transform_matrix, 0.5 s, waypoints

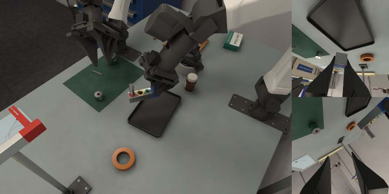R 274 -184 147, 69 47 -55, -24 87 43, 50. L 247 -5 103, 41 -36 -84, 67 74 2, 24. Camera 582 162 559, -52 -32 -80, -54 84 2
right matrix: -0.678 -0.243 0.694 0.274 0.165 0.869 0.466 -0.184 -0.716 0.430 -0.549 0.147; gripper: 0.050
left matrix: -0.614 0.673 0.413 0.247 0.570 0.740 -0.357 -0.005 -0.546 0.017 -0.838 0.103; gripper: 0.024

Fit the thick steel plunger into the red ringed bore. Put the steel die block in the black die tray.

right matrix: -0.678 -0.242 0.694 0.274 0.165 0.870 0.465 -0.184 -0.717 0.430 -0.550 0.147
left matrix: -0.756 0.408 0.512 0.228 0.344 0.913 -0.220 -0.003 -0.557 0.010 -0.831 0.094; gripper: 0.014
